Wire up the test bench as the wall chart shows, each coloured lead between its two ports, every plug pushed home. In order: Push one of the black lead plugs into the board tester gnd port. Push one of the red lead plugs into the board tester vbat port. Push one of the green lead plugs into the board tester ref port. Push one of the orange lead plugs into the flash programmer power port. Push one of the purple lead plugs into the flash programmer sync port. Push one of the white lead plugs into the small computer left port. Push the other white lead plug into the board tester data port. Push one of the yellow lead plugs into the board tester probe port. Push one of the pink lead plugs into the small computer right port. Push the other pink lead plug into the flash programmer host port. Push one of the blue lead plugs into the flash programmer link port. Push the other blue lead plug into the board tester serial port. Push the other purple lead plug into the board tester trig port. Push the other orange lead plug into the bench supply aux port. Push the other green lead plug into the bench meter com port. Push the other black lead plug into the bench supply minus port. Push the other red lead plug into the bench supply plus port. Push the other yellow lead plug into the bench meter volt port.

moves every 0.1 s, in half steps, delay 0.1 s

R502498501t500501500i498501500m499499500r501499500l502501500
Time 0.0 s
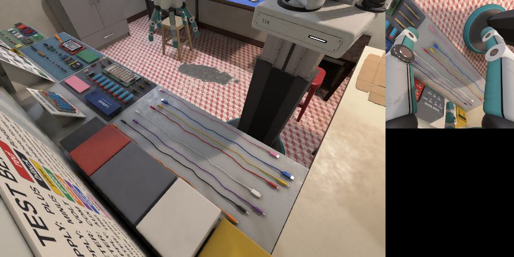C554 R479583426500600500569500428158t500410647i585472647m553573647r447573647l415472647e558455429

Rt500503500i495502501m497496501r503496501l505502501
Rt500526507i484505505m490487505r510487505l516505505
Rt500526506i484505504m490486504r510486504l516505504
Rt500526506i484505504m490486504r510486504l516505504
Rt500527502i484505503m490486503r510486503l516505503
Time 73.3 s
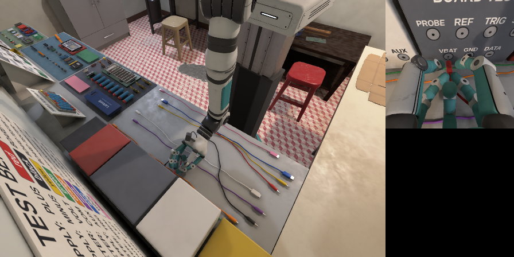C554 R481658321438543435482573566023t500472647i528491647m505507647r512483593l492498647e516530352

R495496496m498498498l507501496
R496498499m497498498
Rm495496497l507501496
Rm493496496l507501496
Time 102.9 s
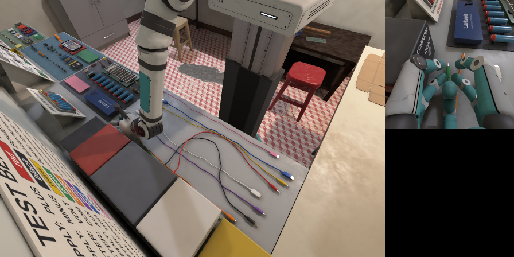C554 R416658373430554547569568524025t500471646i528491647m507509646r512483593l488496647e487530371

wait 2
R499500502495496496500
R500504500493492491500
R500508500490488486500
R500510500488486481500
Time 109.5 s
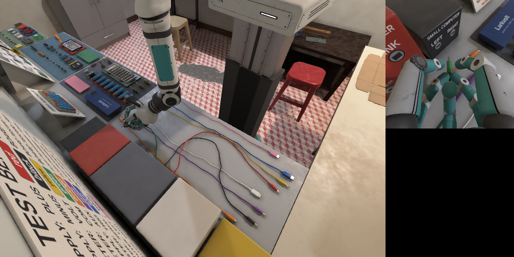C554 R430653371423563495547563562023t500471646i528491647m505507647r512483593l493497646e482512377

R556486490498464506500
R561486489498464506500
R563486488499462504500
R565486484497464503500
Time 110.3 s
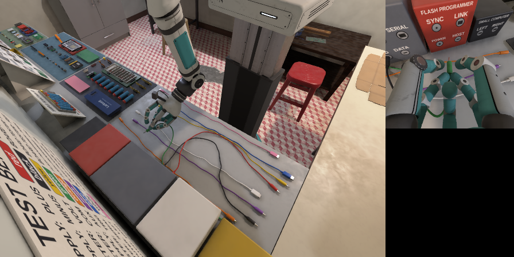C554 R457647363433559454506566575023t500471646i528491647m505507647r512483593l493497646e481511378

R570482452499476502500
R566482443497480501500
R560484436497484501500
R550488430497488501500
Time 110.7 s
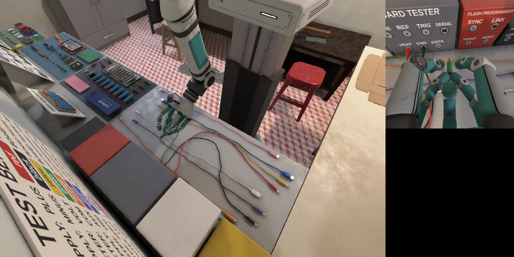C554 R472644352442557442491566574023t500471646i528491647m505507647r512483593l493497646e490510369

R534492425497492501500
R517496427500496500500
R502496433
R493498447
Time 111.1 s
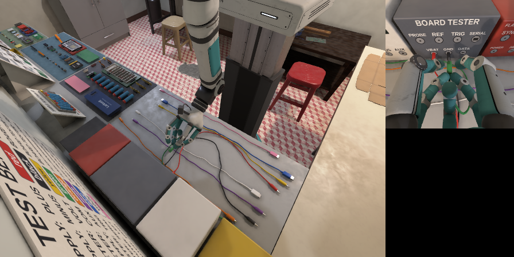C554 R480642336445556438486567573023t500471646i528491647m505507647r512483593l493497646e504507359

R490500461
R490500475
R492498487
R495498496
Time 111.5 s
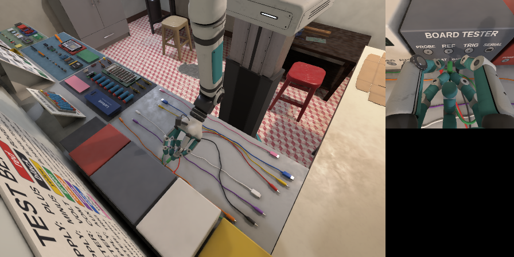C554 R478642327445556438486567573023t500471646i528491647m505507647r512483593l493497646e508506357

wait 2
R501498503
hold
R500494500
R497488497
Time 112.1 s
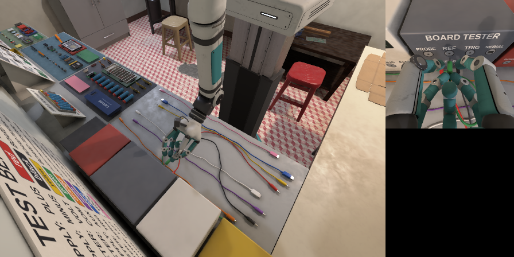C554 R478642326445556438486567573023t500471646i528491647m505507647r512483593l493497646e508506357

R499490497
hold
R501498503
hold
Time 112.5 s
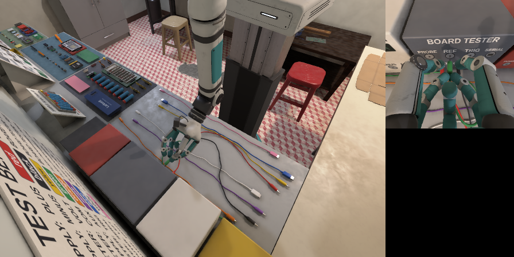C554 R477641325445556438486567573023t500471646i528491647m505507647r512483593l493497646e508504357

R499498502
R497498501
hold
R496498501
R494498498
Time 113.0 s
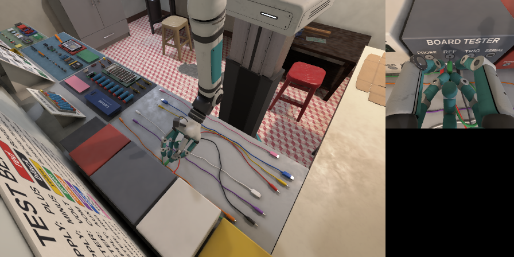C554 R477641324445556438486567573023t500471646i528491647m505507647r512483593l493497646e508504357

R495498496
R497498497
R496498499
R496498499
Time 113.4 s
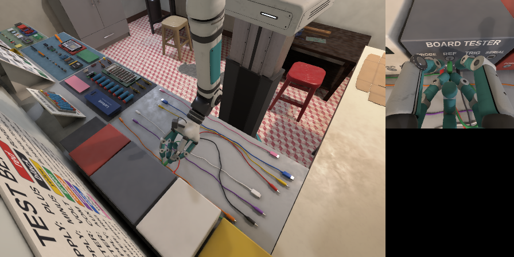C554 R476641324445556438486567573023t500471646i528491647m505507647r512483593l493497646e508504357

hold
Rm498496497l503501498
Rm497495496l505502497
Rm496494496l506502497
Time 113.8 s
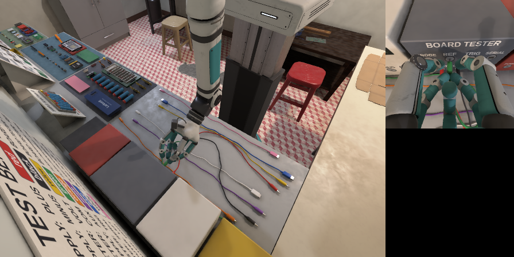C554 R476641323445557438486567573023t500471646i528491647m505507646r512483593l493498646e508504357

hold
Rm497495497
hold
Rm496496497l505503497
hold
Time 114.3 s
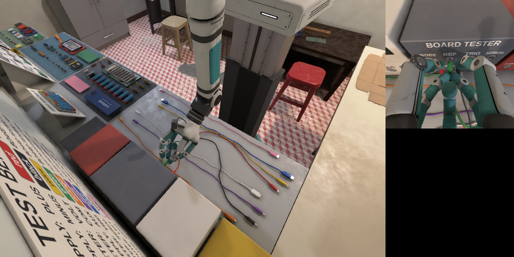C554 R476641323445557438486567573023t500471646i528491647m505506646r512483593l494497646e508504357

hold
R496504501498494499500
R492508499498490499500
R489504496m499498499l501500499
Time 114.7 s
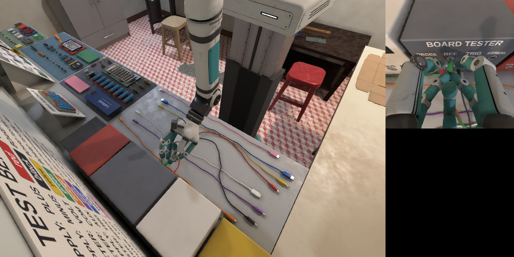C554 R476642323447557437485567573023t500471646i528491647m504507646r512483593l493498646e507505358

R488498492499498502500m498496498
R489494490m498495498l503499498
R489494490m499494498l505499498
R488492487l506499497
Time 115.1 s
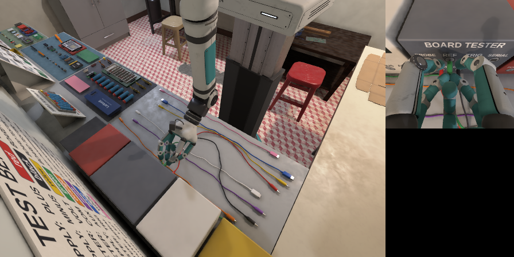C554 R475642322448557436483566573022t500471646i528491647m503507646r512483593l492498646e505505359

R486492485m500496499l506498498
R486494485
R484496484
hold
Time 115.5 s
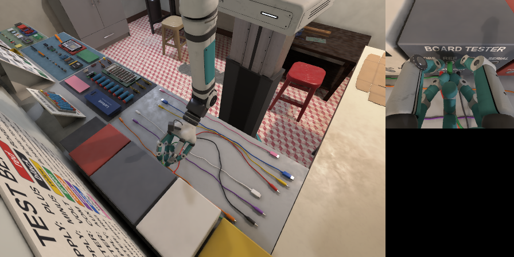C554 R474642321448557436483566573023t500471646i528491647m503507646r512483593l492498646e505504359

R489498490
R492500493m500497499
R496500499
R501500503l504499498
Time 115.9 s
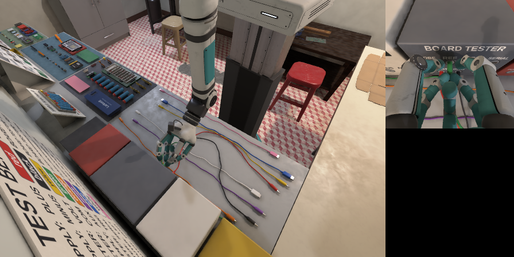C554 R474642321448557436483566573023t500471646i528491647m503507646r512483593l493498646e504505359

R504502508
Rl502500499
Rm499498499l502501499
Rl502501499
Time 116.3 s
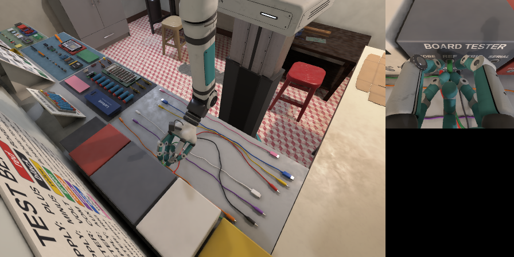C554 R474643322448556436483567572022t500471646i528491647m505505646r512483593l494496646e504506359

hold
hold
Rm498499499
R501498504
hold
hold
Rm501504500l496502500
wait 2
Rm501503500l496500501
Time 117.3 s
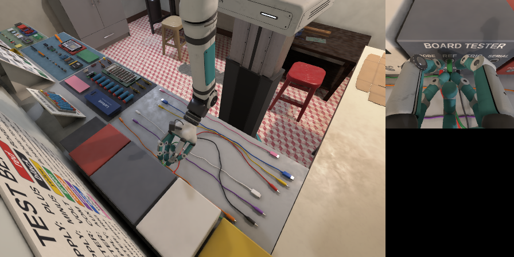C554 R474643322448556436483567572024t500471646i528491647m506507646r512483593l493496645e504506359

hold
hold
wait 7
R502492505
R504488508
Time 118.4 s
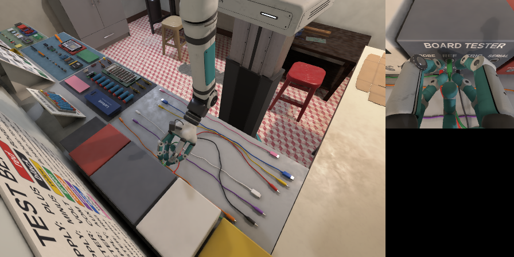C554 R474643322448556436483567572026t500471646i528491647m507510646r512483593l489496646e504506359

R507480515
R511474523
R513470534500502500500
R515468543500506500500
